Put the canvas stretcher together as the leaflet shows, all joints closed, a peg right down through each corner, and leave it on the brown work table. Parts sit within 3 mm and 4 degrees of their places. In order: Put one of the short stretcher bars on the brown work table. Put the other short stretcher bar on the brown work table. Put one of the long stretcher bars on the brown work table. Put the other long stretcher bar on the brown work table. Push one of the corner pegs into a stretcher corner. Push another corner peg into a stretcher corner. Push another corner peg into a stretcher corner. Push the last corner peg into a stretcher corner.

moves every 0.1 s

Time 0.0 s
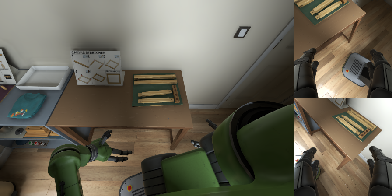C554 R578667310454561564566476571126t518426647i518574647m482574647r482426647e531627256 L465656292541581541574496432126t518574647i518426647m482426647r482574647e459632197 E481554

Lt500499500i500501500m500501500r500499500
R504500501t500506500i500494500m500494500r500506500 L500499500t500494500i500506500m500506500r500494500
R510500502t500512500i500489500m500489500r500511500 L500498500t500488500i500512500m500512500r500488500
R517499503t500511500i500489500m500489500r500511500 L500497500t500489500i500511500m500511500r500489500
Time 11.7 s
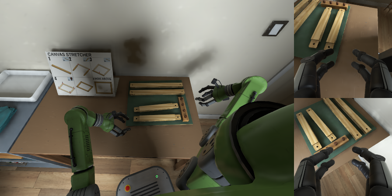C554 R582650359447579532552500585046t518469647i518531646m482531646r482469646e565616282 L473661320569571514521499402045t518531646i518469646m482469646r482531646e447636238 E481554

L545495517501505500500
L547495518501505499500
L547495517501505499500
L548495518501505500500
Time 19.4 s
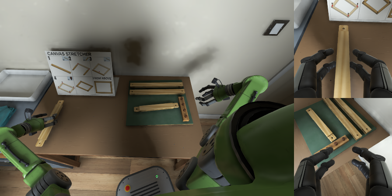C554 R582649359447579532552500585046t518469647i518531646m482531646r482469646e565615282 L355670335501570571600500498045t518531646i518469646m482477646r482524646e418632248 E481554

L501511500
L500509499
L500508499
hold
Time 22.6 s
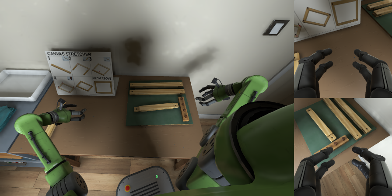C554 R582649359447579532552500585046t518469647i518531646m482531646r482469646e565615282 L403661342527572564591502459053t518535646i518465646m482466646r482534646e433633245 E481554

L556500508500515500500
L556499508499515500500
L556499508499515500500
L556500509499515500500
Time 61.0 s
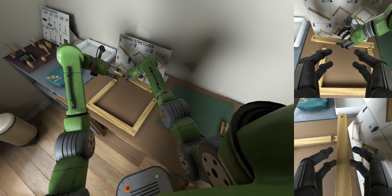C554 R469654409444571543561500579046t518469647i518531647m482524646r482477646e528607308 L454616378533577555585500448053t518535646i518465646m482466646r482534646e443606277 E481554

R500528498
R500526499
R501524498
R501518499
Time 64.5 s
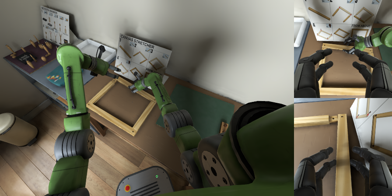C554 R476675401443571542559500581046t518469647i518531647m482524646r482477646e532617301 L454616378533577555585500448053t518535646i518465646m482466646r482534646e443606277 E481554

R495500492500496500500
R496499492500496500500
R496499492500496500500
R496499493500496500500
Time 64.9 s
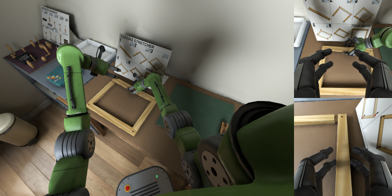C554 R475675398441571539554500584046t518469647i518531647m482524646r482477646e532618300 L454616378533577555585500448053t518535646i518465646m482466646r482534646e443606277 E481554

R496499493500497500500
R498499495500498500500
hold
hold
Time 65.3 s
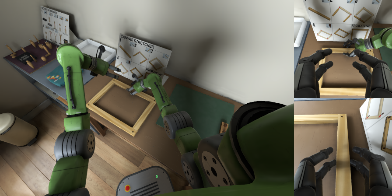C554 R474675397439571537552500586046t518469647i518531647m482524646r482477646e532618300 L454616378533577555585500448053t518535646i518465646m482466646r482534646e443606277 E481554

R500500499m500488497r500512497
Rm500496499r500504499
Rm500501500r500499500
Rt500498500i500502500m500501500r500499500
Rt500497500i500503500m500501500r500498500
Rt500496500i500504500m500502500r500498500
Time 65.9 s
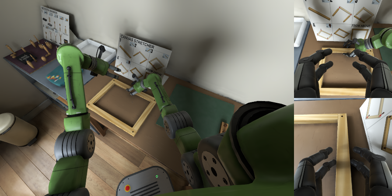C554 R474675397440571537552500586050t518467647i518532647m482526646r482475646e532618300 L454616378533577555585500448053t518535646i518465646m482466646r482534646e443606277 E481554

Rt500496500i500504500m500504500r500496500
Rt500499500i500502500
Rm500507500r500493500
Rr500494500
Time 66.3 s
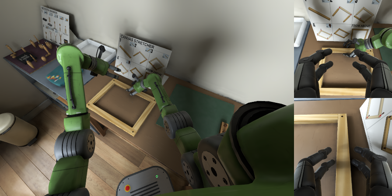C554 R474675397439571537552500586054t518465647i518535647m482530646r482470646e532618300 L454616378533577555585500448053t518535646i518465646m482466646r482534646e443606277 E481554

hold
hold
R500497499
R500490499
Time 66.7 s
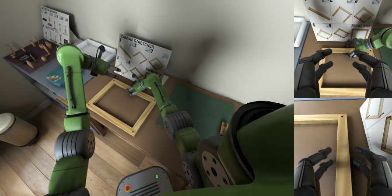C554 R474674397439571537552500586054t518465647i518535647m482534646r482466646e532618300 L454616378533577555585500448053t518535646i518465646m482466646r482534646e443606277 E481554

R500481499
R500474499
R500472499
R500474499
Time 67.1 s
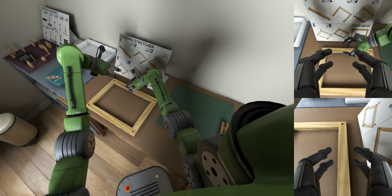C554 R474664397440570537552499585054t518465647i518535647m482534646r482466646e532615299 L454616378533577555585500448053t518535646i518465646m482466646r482534646e443606277 E481554

R500480499
R500489499
hold
hold
B499500500
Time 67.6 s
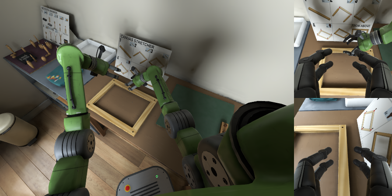C554 R474661397440571537552500586054t518465647i518535647m482534646r482466646e532613299 L454616378533577555585500448053t518535646i518465646m482466646r482534646e443606277 E481554

B491502496
B476506489
B461510482
B452512479
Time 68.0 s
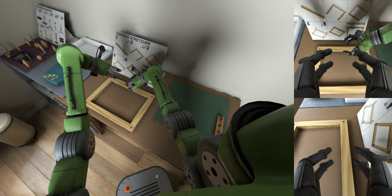C555 R474661395440571536552500586054t518465647i518535647m482534646r482466646e532613298 L455616376534577554585500448053t518535646i518465646m482466646r482534646e443606276 E481554

B451512479
B459511482
B473507488
hold
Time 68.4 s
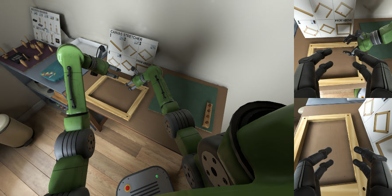C554 R473659399439570538552499586054t518465647i518535647m482534646r482466646e531614304 L454615379533576555585500448053t518535646i518465646m482466646r482534646e442606281 E481554

hold
hold
hold
hold
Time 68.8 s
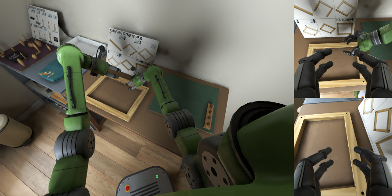C555 R474661396440571536552500586054t518465647i518535647m482534646r482466646e532613298 L454617377534577554585500448053t518535646i518465646m482466646r482534646e443606276 E481554

hold
hold
hold
hold
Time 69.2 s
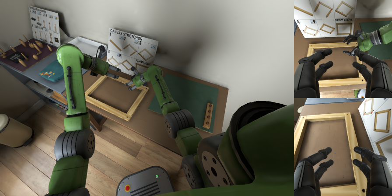C554 R474660397440571537552500586054t518465647i518535647m482534646r482466646e532614299 L454616378533577555585500448053t518535646i518465646m482466646r482534646e443606278 E481554

hold
R505499491t500502500i500498500m500499500r500501500
R510498482500499500500t500503500i500496500m500496500r500504500
R515498472500498500500t500512498i500483497m500484497r500516497
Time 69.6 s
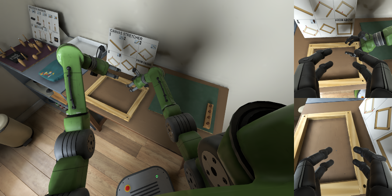C554 R476660393439571536551500586049t518468647i518532647m482532646r482468646e534614296 L454616378534577555585500448053t518535646i518465646m482466646r482534646e443606277 E481554

R518499466500497500500t500502500i500497500m500498500r500502500
R522500461500497500500
R523500460500497500500t500496501i500506501
R523501460499496500500
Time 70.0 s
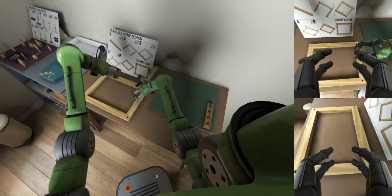C554 R485660377438571535548499588045t518469647i518530646m482530646r482470646e539617282 L454616378534577555585500448053t518535646i518465646m482466646r482534646e443606277 E481554

R520503463499496500500
R516510471
R511516481
R505519490
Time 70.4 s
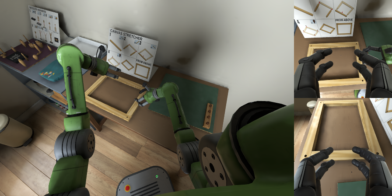C554 R491665367437571532546500589046t518469647i518531646m482531646r482470646e542619271 L454616378534577555585500448053t518535646i518465646m482466646r482534646e443606278 E481554

R502517496500499500500
R501511498
R500504499
hold
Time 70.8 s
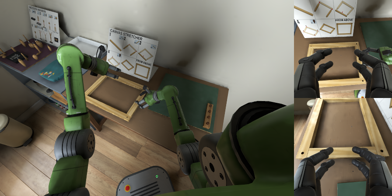C554 R491669367437571532545500589046t518469647i518531646m482531646r482470646e542620270 L454616378533577555585500448053t518535646i518465646m482466646r482534646e443606277 E481554

hold
R499504498
R499509497
R499512497
R499510498
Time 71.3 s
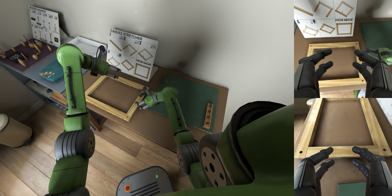C554 R491672366437571532545500589046t518469647i518531646m482531646r482470646e542621270 L454616378533577555585500448053t518535646i518465646m482466646r482534646e443606277 E481554

R498507499
R497503500
R496501501
R496500502
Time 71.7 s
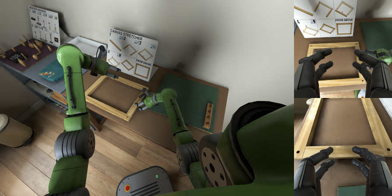C554 R489674366437571532545500589046t518469647i518531646m482531646r482470646e542622270 L454616378533577555585500448053t518535646i518465646m482466646r482534646e443606277 E481554

R496500502
R496499501
hold
hold
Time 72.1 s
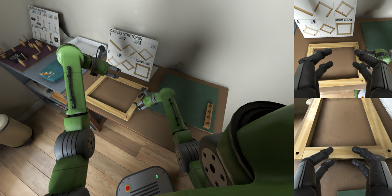C554 R488674367437571532545500589046t518469647i518531646m482531646r482469646e541622271 L454616378533577555585500448053t518535646i518465646m482466646r482534646e443606277 E481554

R502495498
R505489497
R505482497
R503477498
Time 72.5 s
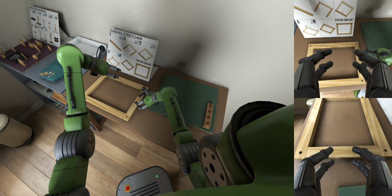C554 R490671367437571532545500589046t518469647i518531646m482531646r482469646e542621270 L454616378534577555585500448053t518535646i518465646m482466646r482534646e443606277 E481554

R501476498
R500479498
R500486499
hold
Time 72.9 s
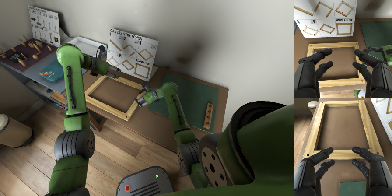C554 R490663366437571532545500589046t518469647i518531646m482531646r482469646e542618270 L454616378533577555585500448053t518535646i518465646m482466646r482534646e443606277 E481554

hold
hold
R500495499
R500492499
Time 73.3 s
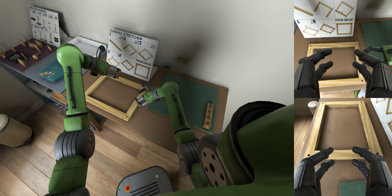C554 R490661366437571532545500589046t518469647i518531646m482531646r482469646e542618270 L454616378533577555585500448053t518535646i518465646m482466646r482534646e443606277 E481554

R500493499
hold
hold
hold
B500501497
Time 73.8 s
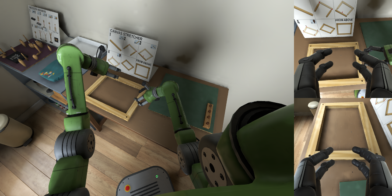C554 R490660366437571532545500589046t518469647i518531646m482531646r482469646e542618270 L454616378533577555585500448053t518535646i518465646m482466646r482534646e443606277 E481554

B500502489
B501504476
B501506463
B502509451
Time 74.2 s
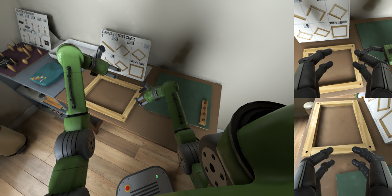C554 R490660366437571532545500589046t518469647i518531646m482531646r482469646e541618271 L454616378534577555585500448053t518535646i518465646m482466646r482534646e442606276 E481554

B502511441
B503512432
B503513425
B504514420
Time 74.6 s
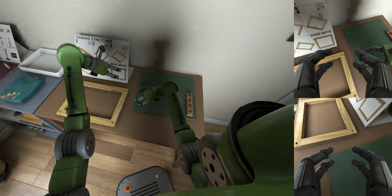C554 R490660366437571532545500589046t518469647i518531646m482531646r482469646e541618271 L454616378534577555585500448053t518535646i518465646m482466646r482534646e442606276 E481554

B504514419
B504514419
B503513421
B503513426
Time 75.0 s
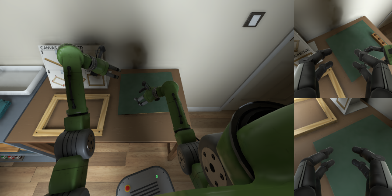C554 R490660366437571532545500589046t518469647i518531646m482531646r482469646e541618271 L454616378533577555585500448053t518535646i518465646m482466646r482534646e442606276 E481554

B503512433
B502510442
B502508452
B501506464
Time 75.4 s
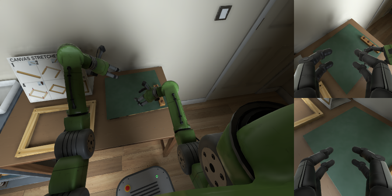C554 R490660366437571532545500589046t518469647i518531646m482531646r482469646e542618271 L454616378533577555585500448053t518535646i518465646m482466646r482534646e443606277 E481554

B501504477
B500502490
hold
hold
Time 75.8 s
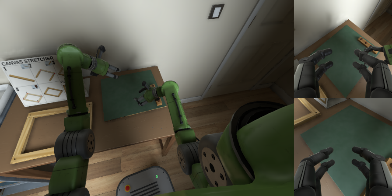C554 R490660366437571532545500589046t518469647i518531646m482531646r482469646e542618270 L454616378533577555585500448053t518535646i518465646m482466646r482534646e443606277 E481554

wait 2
E502500
E519500
E549500
E583499
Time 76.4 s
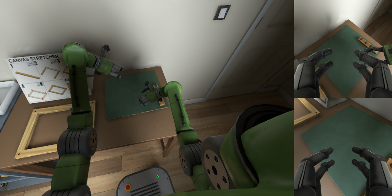C554 R498660367439571536550500586046t518469647i518531646m482531646r482469646e544618267 L463616381537577553582500443053t518535646i518465646m482466646r482534646e446606281 E485554

E608499
E615499
E601499
E570499
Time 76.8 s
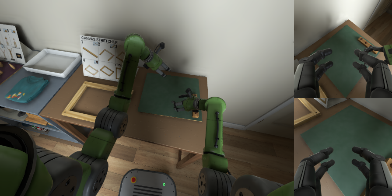C554 R556661355460571558582500557046t518469647i518531646m482531646r482469646e555618245 L531616382556577532550500413053t518535646i518465646m482466646r482534646e472606299 E510554

hold
hold
hold
hold
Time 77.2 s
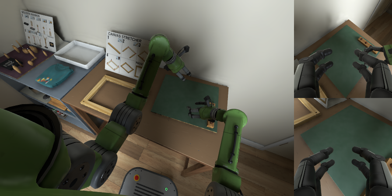C554 R572661347468571563589500545046t518469647i518531646m482531646r482469646e557618238 L550616377559577524538500407053t518535646i518465646m482466646r482534646e482606303 E518554

hold
hold
R507496500 Lt500499500i500501500m500501500r500499500
R516492502500501500500 Lt500493500i500507500m500507500r500493500
R526486503 Lt500488500i500511500m500512500r500488500
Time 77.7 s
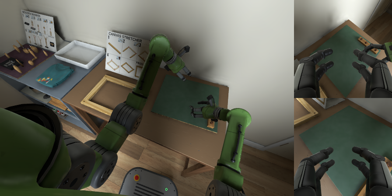C554 R577659347469571563590500545046t518469647i518531646m482531646r482469646e558617239 L550616377559577524538500407046t518531646i518469646m482469646r482531646e482606303 E518554

R533483505500501500500 L500500498t500488500i500511500m500512500r500488500
R540480505500502500500 L505504494500499500500t500493500m500506500r500494500
R544479506 L511509488501497499500t500493498i500511497m500511497r500489497
R546477506500502500500 L519516480501495498500t500499500i500501500m500501500r500498500
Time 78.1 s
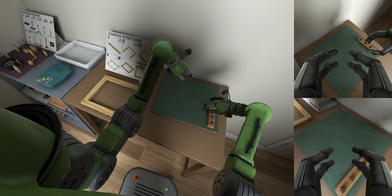C554 R593651350469571564590500543046t518469647i518531646m482531646r482469646e565614246 L553619374559576526540500409023t518519646i518481645m482482645r482518645e482608300 E518554

R546477506500502499500 L525521475502494498500t500499500i500501500m500501500r500498500
R545478506500502499500 L530526471502493498500t500490496i500514495m500514495r500486495
R545478506500502499500 L532528468502492497500t500499501i500500501m500500501r500500501
R545478506500503500500 L533529467502491497500t500498500i500504500m500504500r500496500
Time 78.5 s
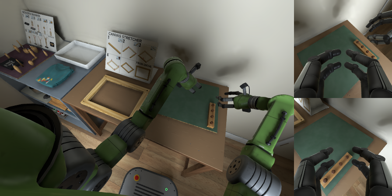C554 R612642352471571565591500541046t518469647i518531646m482531646r482469646e576608255 L566629363558574534550501413014t518515645i518485644m482487644r482513645e484616290 E518554

R543478506 L533529467502491497500t500505502i500494503m500493503r500508503
R538480506500502499500 L533529467502492497500t500503501
R532482505500502499500 L533529467502492497500
R524487503 L533529468502492497500
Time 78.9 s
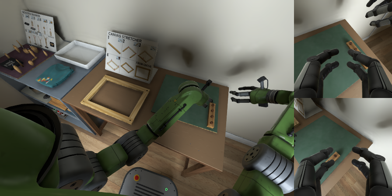C554 R627635355472571565592501539046t518469647i518531646m482531646r482469646e587601261 L580642350556571543560501420021t518519646i518482646m482482646r482519646e486623280 E518554

R516491502 L532529467502492497500
R507495501 L532529467502492497500
L532528468502492497500
L530527470502492497500
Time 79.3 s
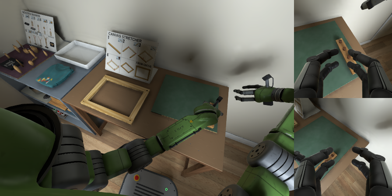C554 R630633355473571565592500538046t518469647i518531646m482531646r482469646e590598263 L593654337553568551569501428021t518519647i518482646m482482646r482519646e490626274 E518554

L526525474502493497500
R499499499 L517523482501496498500
L508519491
L501512497
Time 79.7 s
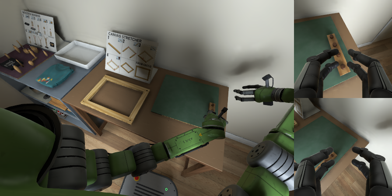C554 R630633355473571565592500538046t518469647i518531646m482531646r482469646e590598263 L600663331551566555573500431021t518519647i518482646m482482646r482519646e494627271 E518554

hold
hold
hold
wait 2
L499498500500499500500
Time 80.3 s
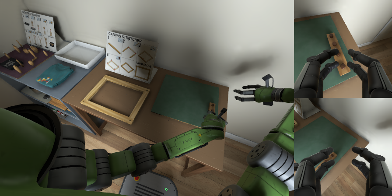C554 R630633355473571565592500538046t518469647i518531646m482531646r482469646e590598263 L600663331552566555572500431021t518519647i518482646m482482646r482519646e494627271 E518554

L500498500
hold
hold
hold
L498503498
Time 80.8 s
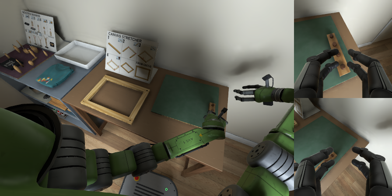C554 R630633355473571565592500538046t518469647i518531646m482531646r482469646e590598263 L600663331551566555573500432021t518519647i518482646m482482646r482519646e495627271 E518554

L497507498
L497509498501501499500
L498508499
L499507499
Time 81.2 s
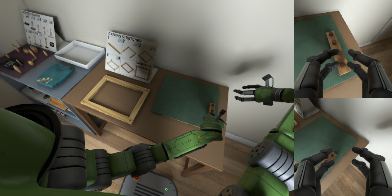C554 R630633355473571565592500538046t518469647i518531646m482531646r482469646e590598263 L600666331552565555573500431021t518519647i518482646m482482646r482519646e494628270 E518554

L499505499500500500500
L499503499
hold
hold
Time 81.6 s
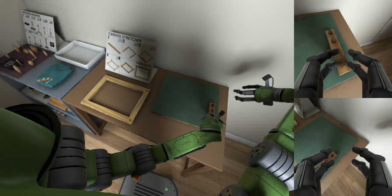C554 R630633355473571565592500538046t518469647i518531646m482531646r482469646e590598263 L600668331552565555573500431021t518519647i518482646m482482646r482519646e494629270 E518554

hold
Lm500514496r500486496
Lm500515494r500485494
Lm500515494r500485494
Lm500515493r500485493
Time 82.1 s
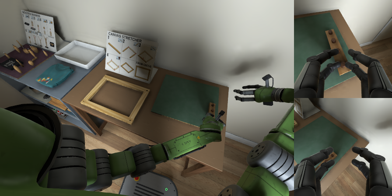C554 R630633355473571565592500538046t518469647i518531646m482531646r482469646e590598263 L600668331552565555573500431022t518519647i518482646m482487645r482513645e494629270 E518554

Lm500515493r500485493
hold
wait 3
L499488500
L498477500
